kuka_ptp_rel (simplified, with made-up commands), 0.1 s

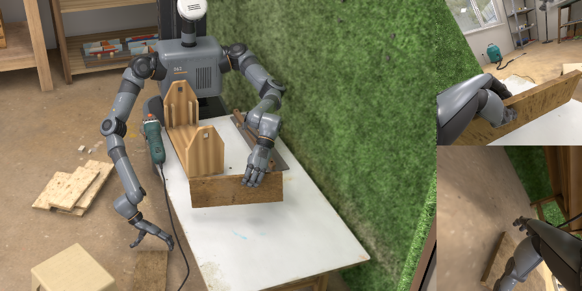R joints 29 38 -36 60 89 -39 -92, 644 -288 39, 41 -9 -91, 27 96 3, 96, tips 17 -36 107, 32 129 107, 6 130 108, -20 130 105. L joints 76 32 -47 58 74 -54 23, 797 49 463, 4 -38 -92, -95 29 -16, 10, tips 17 -32 124, 25 -58 124, 6 -57 124, -13 -57 121. Torso joints 25. Base. Camera 2218 -427 1711, -78 20 -59, 24 97 1

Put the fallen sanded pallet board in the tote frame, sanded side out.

R: PTP_REL {A1 0.76, A2 -0.92, A3 0.20, A4 -1.97, A5 0.51, A6 -0.24, A7 -1.33}
R: SET_index({index_x 0.1, index_y -1.6, index_z 1.8})
R: SET_middle({middle_x 0.0, middle_y -1.0, middle_z 0.4})
R: SET_ring({ring_x 0.1, ring_y -2.0, ring_z 2.0})
L: PTP_REL {A1 0.01, A2 -0.03, A3 0.00, A4 -0.07, A5 0.02, A6 0.00, A7 -0.04}
L: GRIP(0.0)
